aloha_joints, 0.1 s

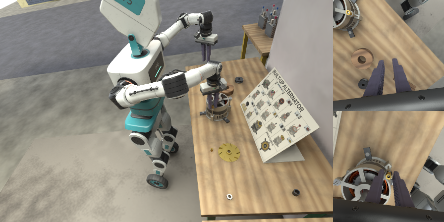R joints 114 9 -116 91 -65 70 134, 442 -7 133, 0 0 -100, -88 -47 0, 22. L joints 106 68 -82 119 -73 107 -57, 360 300 246, 0 0 -100, -93 36 0, 20. Torso joints 397. Base. Camera 521 -756 887, -32 63 -71, 94 29 -16
[1.852, 1.186, -1.428, 2.082, -1.267, 1.866, -0.994, 0.16, 1.983, 0.157, -2.019, 1.583, -1.138, 1.218, 2.332, 0.17, 0.397, 0.000, 0.000, 0.000]

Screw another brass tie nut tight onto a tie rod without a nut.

[1.852, 1.185, -1.428, 2.082, -1.267, 1.866, -0.994, 0.16, 1.939, 0.175, -1.964, 1.579, -1.190, 1.265, 1.892, 0.17, 0.397, 0.000, 0.000, 0.000]
